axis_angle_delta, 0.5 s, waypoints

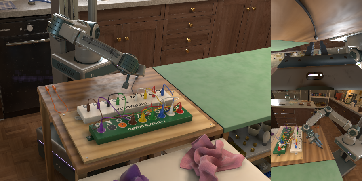R 475 -41 38, -42 70 -59, -86 -51 1, 22. Base. Camera 1477 -1138 770, -59 65 -49, 72 69 5

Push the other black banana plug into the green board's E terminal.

position: -0.4 1.0 -2.5; rotation: 0.96 0.20 0.19 1.3
base: 0.0 0.0 0.0
